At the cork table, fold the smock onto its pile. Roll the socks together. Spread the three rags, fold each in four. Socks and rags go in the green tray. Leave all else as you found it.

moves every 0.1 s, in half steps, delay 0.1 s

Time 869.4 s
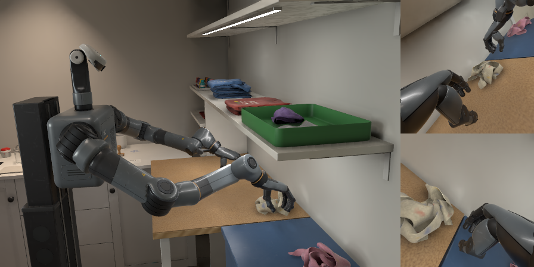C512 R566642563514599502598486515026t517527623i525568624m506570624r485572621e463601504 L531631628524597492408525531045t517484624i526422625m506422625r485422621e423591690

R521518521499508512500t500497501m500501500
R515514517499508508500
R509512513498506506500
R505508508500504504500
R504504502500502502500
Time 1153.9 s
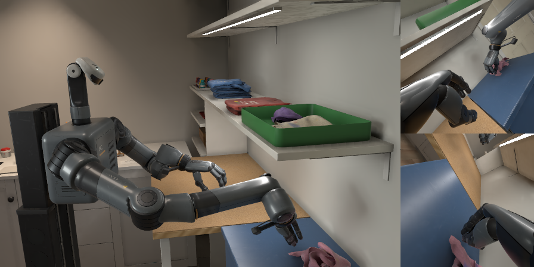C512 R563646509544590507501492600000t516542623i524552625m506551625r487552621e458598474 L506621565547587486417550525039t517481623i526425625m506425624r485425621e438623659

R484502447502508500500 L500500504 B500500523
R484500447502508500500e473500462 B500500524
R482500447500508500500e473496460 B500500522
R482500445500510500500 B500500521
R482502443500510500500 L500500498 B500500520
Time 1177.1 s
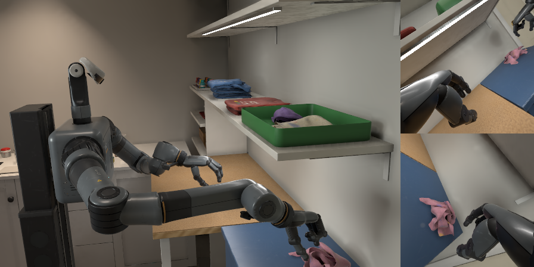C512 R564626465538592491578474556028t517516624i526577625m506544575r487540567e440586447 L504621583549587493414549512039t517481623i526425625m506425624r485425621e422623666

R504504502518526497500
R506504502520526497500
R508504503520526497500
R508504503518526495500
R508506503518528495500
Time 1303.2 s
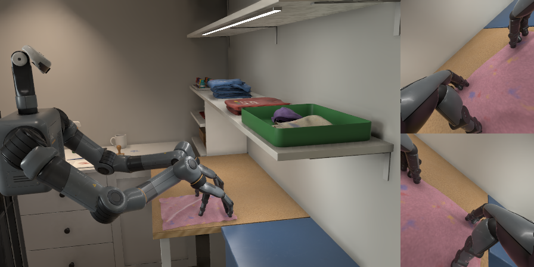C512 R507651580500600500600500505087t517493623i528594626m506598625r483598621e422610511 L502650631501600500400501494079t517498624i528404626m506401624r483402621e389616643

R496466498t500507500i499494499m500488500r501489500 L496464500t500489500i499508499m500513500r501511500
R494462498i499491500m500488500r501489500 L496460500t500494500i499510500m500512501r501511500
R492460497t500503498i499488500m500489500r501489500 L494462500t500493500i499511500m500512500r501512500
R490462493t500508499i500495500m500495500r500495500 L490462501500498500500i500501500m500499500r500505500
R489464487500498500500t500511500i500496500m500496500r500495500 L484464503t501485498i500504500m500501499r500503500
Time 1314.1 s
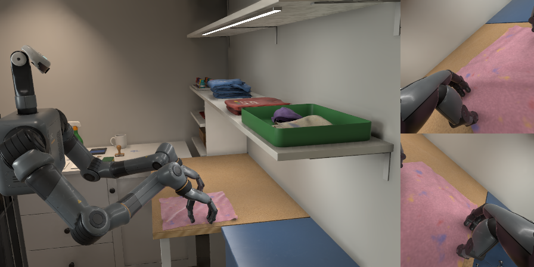C512 R493652568501600501599499515045t517516624i526577624m506578625r485578621e412618494 L483651631501600500401501485046t517485624i526423625m506422624r485423621e373624646

Rt500505499i500496500m500495500r501494500 Lt500495500i499506500m500505500r500505500
R502508500t500505500i500496500m500495500r501494500 Lt500495500m500505500r500505500
Rt500505500i500496500m500495500r501494500 Lt500495500i500501500m500505500r500505500
R500506500i500496500m500495500r501494500 Lt500494500m500505500r500505500
Rt500506500i500496501m500494500r501494500 Lm500505500r500505500
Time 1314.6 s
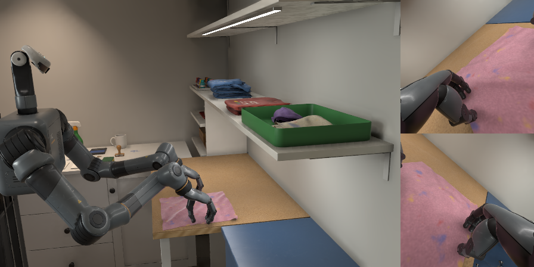C512 R493652568501600501599499515036t516519624i526570624m506572625r486568621e412618495 L483651631501600500401502485037t516481624i526424625m506430624r485431621e373624646

Rt500506500m500494500r501494500 Lt500494499m500505500r500505500
Rt500507500i500495500m500494500r501494500 Lt500493499m500505500r500506500
R502508500t501508499i499493499m500494499r501494499 Lt500493499m500505500r500506500
Rt501503499i499493499m500493499r501494499 Lm500505500r501506500
Ri500495500m500493499r501494500 Lt501496500m500505500r501506500
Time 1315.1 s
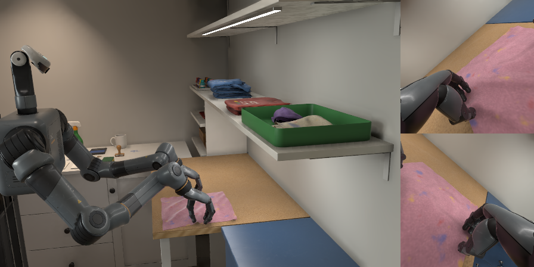C512 R493652568501600501599499515028t516522624i525565625m506567625r486560621e412618495 L483651631501600500401501485029t516475624i526423625m506437625r486438621e373624646

Ri500496500m500495500 Lt500496500m500505500r501506500
R502506500i500496500m500495500r500495500 Lm500505500r501506500
Ri500495500m500495500r501494500 Lt500495500m500506500r501506500
Ri500495500m500495500 Lt500494500m500506500r501506499
Ri499495500m500494500 Lm500501500
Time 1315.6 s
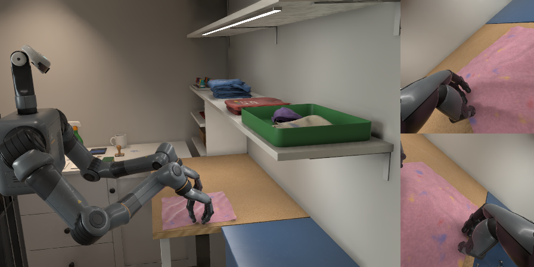C512 R493652568501600501599499515020t516522624i524558625m506559625r487552621e412619495 L483651631501600500401502485022t516472624i526423625m506443625r487447621e373624646

Ri499494499m500500499 Lt500494500m500500499
R498508500i499494499 Lt500494500r500501500
Rt500504500m500498499 Lt500494500
Rt501514498i500495498m500493499 Lt500494500
Rt502525493i499490495m500490497 L502508502t501493498i500504499m500502499r499489500
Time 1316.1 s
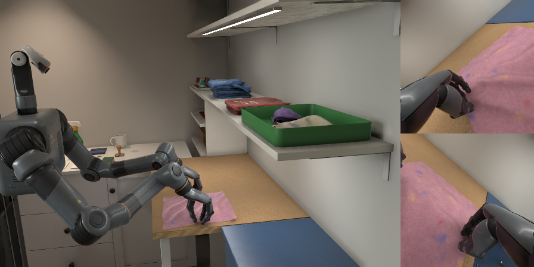C512 R493652568501600501599499515012t517525623i524550624m506557624r487548621e412619495 L483651631501600501401501485014t516464624i526424625m506444625r487453621e373624646

R502508500t503532488i499485492m500488495 L502508502t502481493i499512498m500506498
Ri499487494m500490496 Lt504471487i499517496m500510496r499491500
Ri499486494 Lt504472486i499517496m500510496
R500506500t505521491i499485493m500495498 Lm500511496
Rt505522491 Lr500501500
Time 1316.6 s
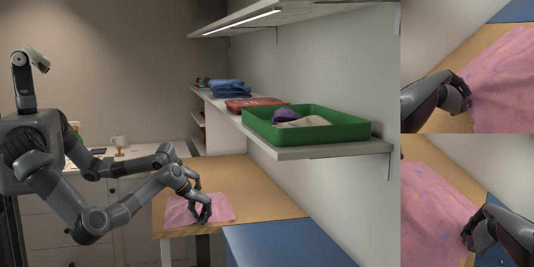C512 R492652568501600501599499515000t515539621i523546623m506547622r487548621e412619495 L483651631501600501401501485000t517455622i525436623m506445625r486442621e373624646

Ri499484492m500494498 L502508502
Rt505523490 Lm500512495
Lt504475487i499508498
Rt505524489m500493497
R502508500
Li499509497r500501500
R502508500
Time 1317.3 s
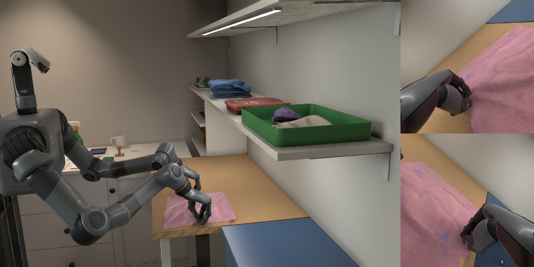C512 R493652568501600501599499515000t515539621i523545623m506545623r487548621e412619494 L483651631501600501401501485000t517455622i525437623m506445625r487444621e373624646

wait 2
R502498500
R500492500
R498488502500500502500t505525489
R494488504498502504500
R498492502
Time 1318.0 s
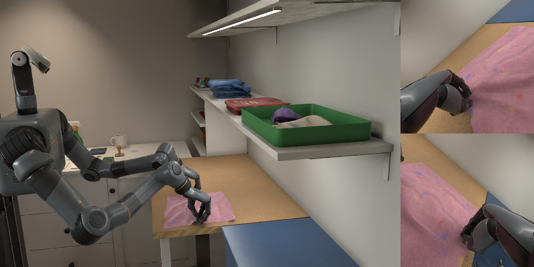C512 R492651568500600500599500515000t515539621i523546623m506545623r487548621e412618495 L483651631501600501401501485000t517455622i525437623m506445625r487444621e373624646

R500498502500500500500
R502500500
hold
hold
L502502500
hold
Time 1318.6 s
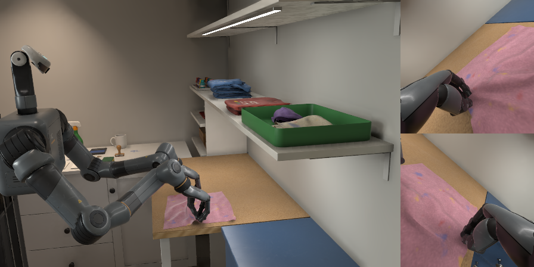C512 R491650568499600500599501515000t515539621i523546623m506545623r487548621e412618495 L483651631501600501401501485000t517455622i525437623m506445625r487444621e373624646

hold
Lt503475487
hold
Rt505524490
Rt504516494i500495498m500501499r499506501
Rt502495501i501515503m500521504r499516502
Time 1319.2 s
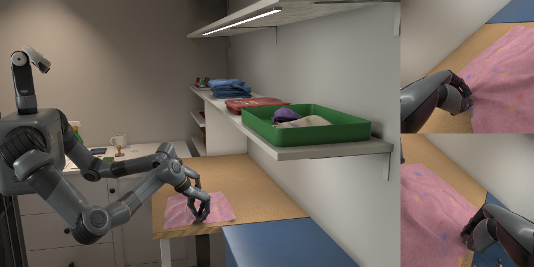C512 R492650569499600500599501515000t515539622i523546623m506545623r487548621e412618495 L483651631501600501401501485000t518455622i525437623m506445625r487444621e373624646

Rt501476502i503532502m500531502r497531500
Rt501472502i503531500m500529501r498525500
Rt500477501i502523498m500515498r499515499
Ri501511498m500510499r499508499
hold
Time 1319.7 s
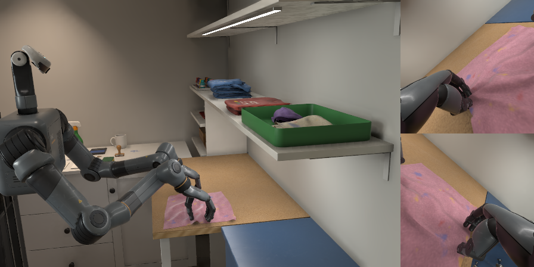C512 R492650569499600500599501515046t517515624i526577625m506577625r485577622e412618495 L483651631501600501401501485000t518455622i525437623m506445625r487444621e373624646

Rm500504500
hold
hold
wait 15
R500506500
R500510500
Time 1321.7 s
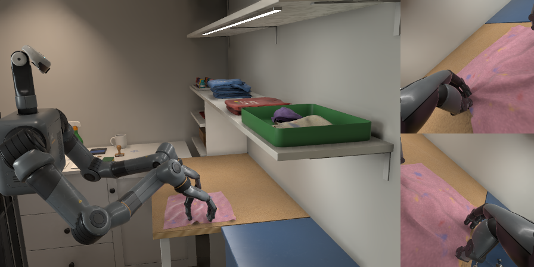C512 R492650569499600500599501515055t517511624i527582625m506582625r484582621e412618495 L483651631501600501401501485000t518455622i525437623m506445625r487444621e373624646

hold
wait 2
R500502500
R500504500
R500506500
R502506500
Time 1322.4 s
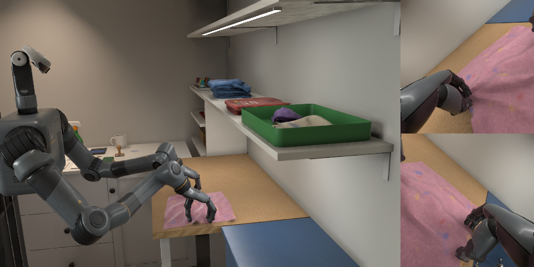C512 R491651568499600500599501515055t517511624i527582625m506582625r484582621e412619495 L483651631501600501401501485000t518455622i525437623m506445625r487444621e373624646

R502506500
R500508500
hold
hold
hold
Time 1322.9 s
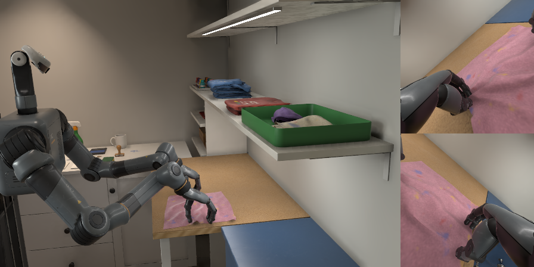C512 R491652568500600500599500515054t517511624i527582625m506582624r484582621e412619495 L483651631501600501401501485000t518455622i525437623m506445625r487444621e373624646

R500506500500500500500
hold
R500508500m500501501
hold
hold
Rt501501500m500502501
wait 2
Rt500506500i499494500m500495500r500494500
R500506500t500511500i499489500m500490500r501489500
Rt501512499i500495499m500497499r500495500
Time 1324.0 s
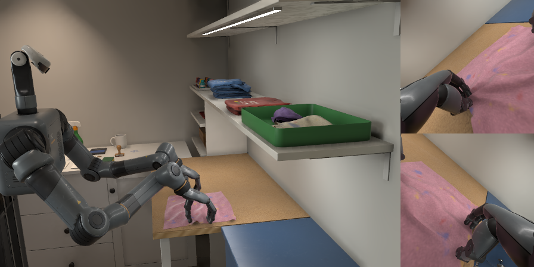C512 R491652568501600500599499515053t517511623i527581625m506581625r484581621e411619495 L483651631501600501401501485000t518455622i525437623m506445625r487444621e373624646

R500508500t502523496i499490498m500492498r500496500
Rt503532491i499485496m500489497r500497499
hold
Rt502518494i499488498m500491499r501494500
Rt500502500i500496500r501493500
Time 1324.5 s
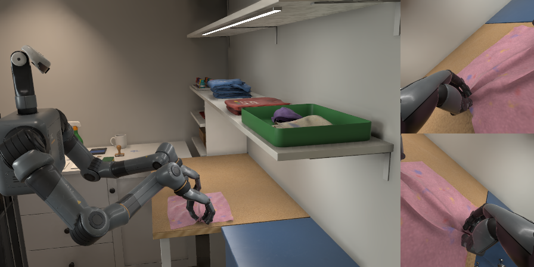C512 R491652569500600500599500515012t518539619i525564622m506570622r485572621e411619495 L483651631501600501401501485000t518454622i525437623m506445625r487444621e373624646

R500504500t499495503i500498501m500497501r501493500
R500506500t499492504i500500501r501494500
Rt499491504i500501501m500500501r500495500
Rt499492503i500502501m500500501
Rt499494502r500497500
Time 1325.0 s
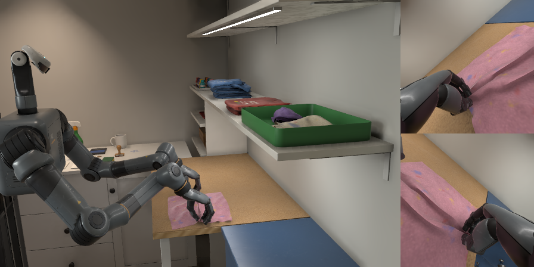C512 R492652569501600500599499515007t518539620i525560623m506564623r486562621e411619495 L483651631501600501401501485000t518454622i525437623m506445625r487444621e373624646

Rt499494502i500503502
hold
Rm500500501
Rt500495501r500499500
Rt500502500i500499500m500498500
Rt501513496i500494498m500495499
Rt503523491i499488496m500492498
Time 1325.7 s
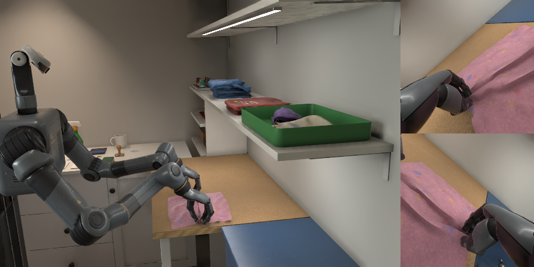C512 R492652569501600500599499515010t517535622i525560624m506563624r486559621e411619495 L483651631501600501401501485000t518454622i525437623m506445625r487444621e373624646

R500506500t503524490i499487495m500492498r500499500
R498506500i499487495m500493497r500498500
Rm500493498
Rt503518491i499486495r500498500
Rm500492498r500498500
Ri499485495
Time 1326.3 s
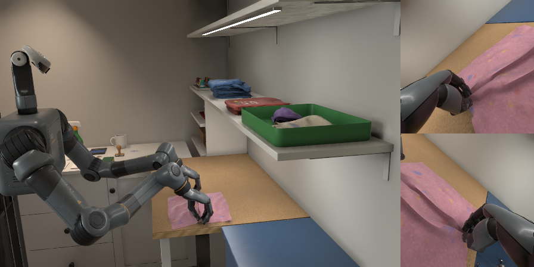C512 R492652569501600500599499514000t518544620i525558623m506559623r487557621e411619495 L483651631501600501401501485000t518454622i525437623m506445625r487444621e373624646

Rt503519491m500492497
Ri499485494r500499500
Rt503520491i499484494m500492497r500498500
hold
Rt503520490m500491497
Rt503521490r500499500
Ri499483493
Rm500491496
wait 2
R498502500 L500496502
R498494500 L500488502
R498482500 L502476500m500513494
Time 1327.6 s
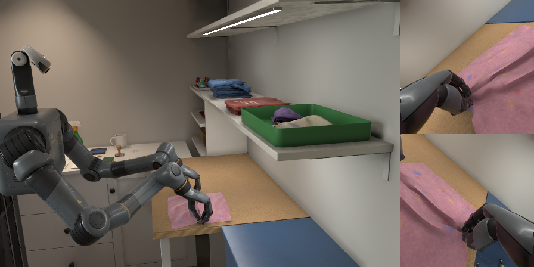C512 R492652569501600500599499514000t518544621i524558624m506558624r487553621e411619495 L483650631501600501401501485000t518453622i525438623m506445625r487444621e373624646

R500468498m500491496r500499500 L502468500
R498458498500500502500 L498460500
R496454500500502504500 L496454502500502502500
R494452502498502504500 L496452504498504506500
R492452503498502506500 L494452504498504506500
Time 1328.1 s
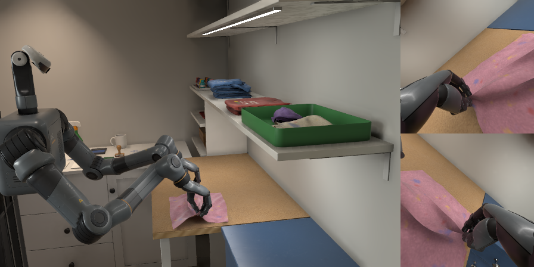C512 R491643568499600500599501514000t517544621i524558624m506557624r487552621e413617495 L483641631500600501401500486000t518453621i525437623m506445626r487444621e375622647

R490452501498502506500 L490452501500502506500
R486452499500502506500 L488452501500500506500
R486452499500500506500 L488452499500500506500
R484454499500500506500 L486454497500500506500
R482456499500500506500 L482456499500500506500
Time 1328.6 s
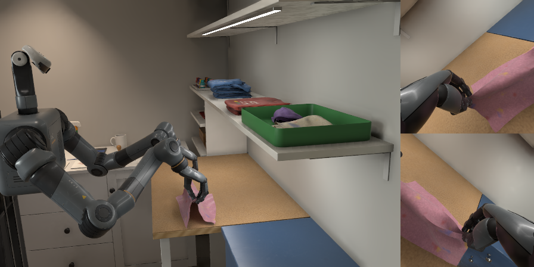C512 R488631569494600499599506512000t517544621i524557624m506557624r487552621e417615498 L480629632495600499401495488000t518453621i525437623m506445626r487444621e380619649

R478458501498500506500e512488503 L478458499
R472460498498500506500 L474462498498500506500
R466466498500500506500 L468464498497500508500
R462474497499500508500 L462472497499500508500
R458480497497500508500 L458480497499500508500
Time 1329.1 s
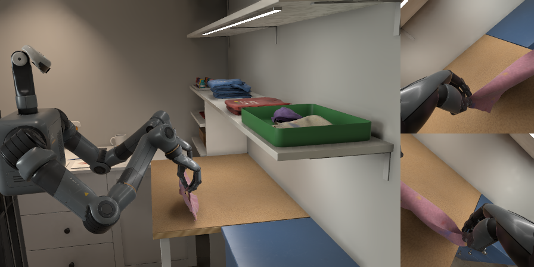C512 R481619568489599499599511512000t517544621i524557624m506557624r487552621e419613499 L473617631490599498401490488000t518453621i525437623m506445626r487444621e382617650

R454484497497500508500 L454486497499500508500
R454488497499500508500 L454490499499500508500e485504509
R454492497499500508500 L454492499499500508500e481498521
R452494497498500506500e501498484 L452494497499500508500e476492530
R452496497498500506500e515478459 L452498497500500506500e472490534
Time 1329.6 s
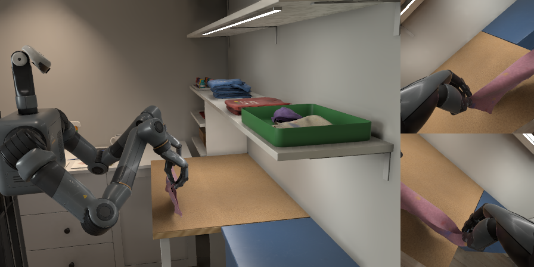C512 R469615567483598498598517512000t517544621i524557624m506557624r487552621e417615500 L462614631484599498402484488000t518453621i525437623m506445626r487444621e378618652

R454500497500500506500e521468451 L452500497498500506500e470490534
R452502495500500506500e517470455 L452500497498500506500e468488534
R452504495500500506500e513474463 L454502497500500506500e468488532
R452506497499500508500e508478468 L454506499500500506500e464486532
R454508497e506484476 L454508499498500506500e462484531
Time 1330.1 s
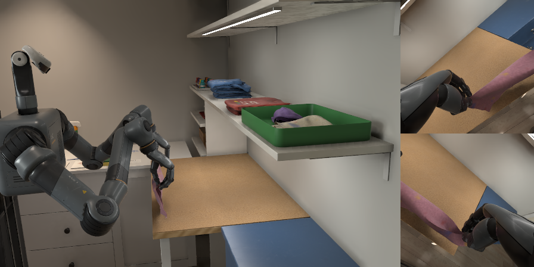C512 R456615567478598497597522512000t517544621i524557624m506557624r487552621e421608489 L448613630479598497403479488000t518453621i525437623m506445626r487444621e369615662

R460508497500500504500e501488482 L460508497e464480532
R468506498500500504500e501492486 L466508498500500504500e468478530
R476506498e501496492 L476506498e476480522
R484506499e498498494 L484504499e483486517
R492504497500500502500 L492502499
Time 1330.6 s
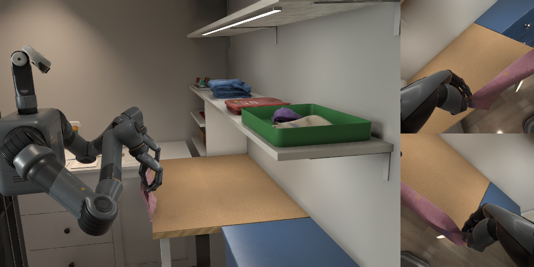C512 R444617566474597497596526512000t517544621i524557624m506557624r487552621e421605484 L437616629475597497404475488000t518453621i525437623m506445626r487444621e360610670

hold
L500500500
hold
hold
hold
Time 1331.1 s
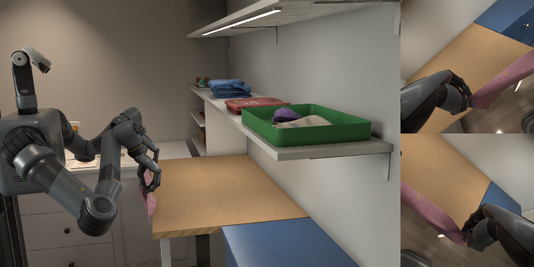C512 R443618566473596497596527512000t517544621i524557624m506557624r487552621e421605484 L436616629475597497404474488000t518453621i525437623m506445626r487444621e358609671

hold
hold
hold
hold
hold
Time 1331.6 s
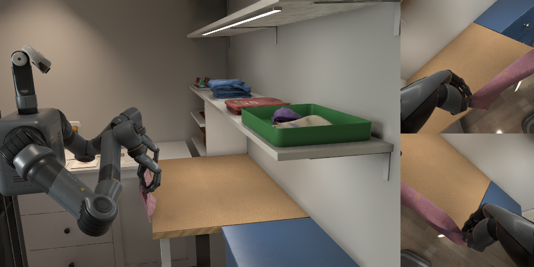C512 R443618566473596497596527512000t517544621i524557624m506557624r487552621e421605484 L436616629475597497404474488000t518453621i525437623m506445626r487444621e358609671

R496500502e504494496 L496500500500502500500e495492508
R490500501e507488492 L492500499500506500500e489486513
R486502499e507488490 L486500499500508500500e485492509
R482504499e505488488 L482502497498510500500e484508497
R478508499e505482486 L480504495500512500500e489552457
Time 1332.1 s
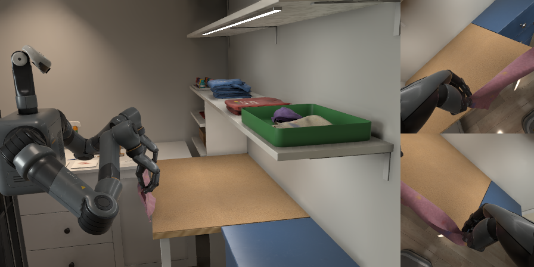C512 R442618566474596497596527512000t517544621i524557624m506557624r487552621e422604482 L434616629475597498404474492000t518453621i525437623m506445626r487444621e356607673

R478512501500500498500e507476482 L476508494500512502500e498586418
R482520499e507474480 L480514497500510502500e495570425
R486524499e505478482 L486518499500506502500e491536459
R492526499500500502500e501490486 L492518499500504502500e487510489
R494528500 L496520500502504502500e483496507
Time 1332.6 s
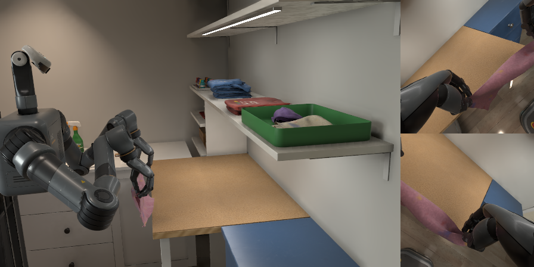C512 R437622566475597497596526512000t517544621i524557624m506557624r487552621e424598478 L429619628474597500403474501000t518453621i525437623m506445626r487444621e354622659

R494530500500500502500 L496520502e483490515
R498530500500500502500 L498520500500502502500e483490517
R500528500 L500520498e487490515
R502526500500500502500 L504520500500498502500e489488513
R508526501 L506518500500494502500e495494508
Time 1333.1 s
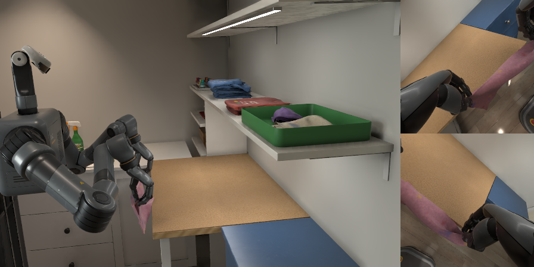C512 R436630566473596496595527512000t517544621i524557624m506557624r487552621e422599476 L428624628472596501404472503000t518453621i525437623m506445626r487444621e349620662

R512526501500500502500 L510518501500492502500
R514520499 L512514501500492500500
R514516499 L512510501500492500500
R510512501 L510508501500494500500
R506506500 L506506500500496500500
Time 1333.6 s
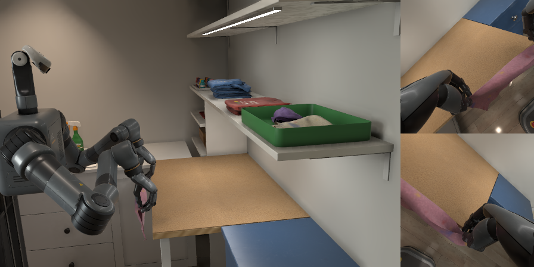C512 R439636566471596496595529512000t517544621i524557624m506557624r487552621e421600475 L431629628471596499404471496000t518453621i525437623m506445626r487444621e350619662

R502502500 L502502500
R500502500500500502500
hold
hold
hold
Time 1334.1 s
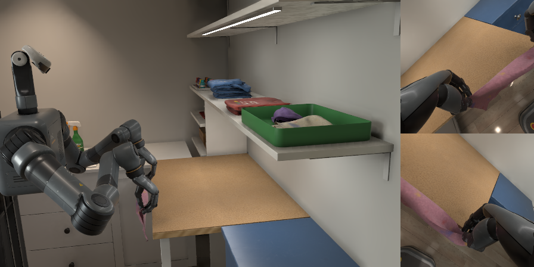C512 R439638566471595496595530512000t517544621i524557624m506557624r487552621e421600475 L432630628471596498404471495000t518453621i525437623m506445626r487444621e350619662

hold
hold
hold
hold
hold
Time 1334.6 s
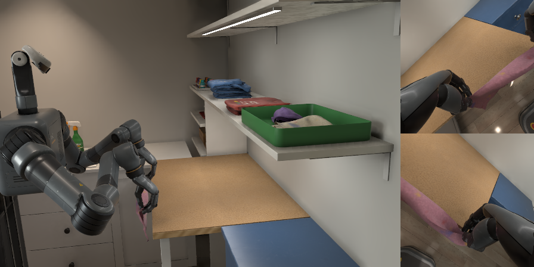C512 R439637566471596496595530512000t517544621i524557624m506557624r487552621e421600475 L432630628471596498404471495000t518453621i525437623m506445626r487444621e350619662

hold
hold
hold
hold
hold
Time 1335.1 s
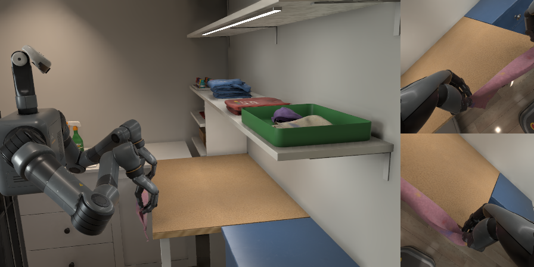C512 R439637566471596496595530512000t517544621i524557624m506557624r487552621e421600475 L432630628471596498404471495000t518453621i525437623m506445626r487444621e350619662

hold
hold
hold
hold
hold
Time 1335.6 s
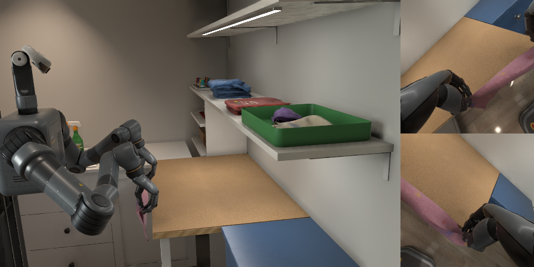C512 R439637566471596496595530512000t517544621i524557624m506557624r487552621e421600475 L432630628471596498404471495000t518453621i525437623m506445626r487444621e350619662

hold
R504500500 L504500500500498500500
R510500501 L510500501500496502500
R516500501 L516502501500496502500
R520502499 L520504501500494500500
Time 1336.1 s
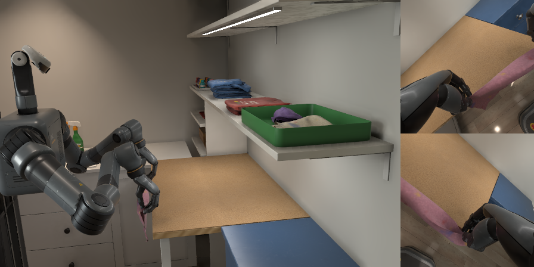C512 R441638566471596496595530512000t517544621i524557624m506557624r487552621e421600475 L433630628470595498405470493000t518453621i525437623m506445626r487444621e352619662

R524504500 L524506502500494500500
R526504502500500502500 L528508502500494502500
R524506502 L530510502500496504500
R522510501500500504500 L530512502500498504500
R518512501500500504500 L528514502500500504500
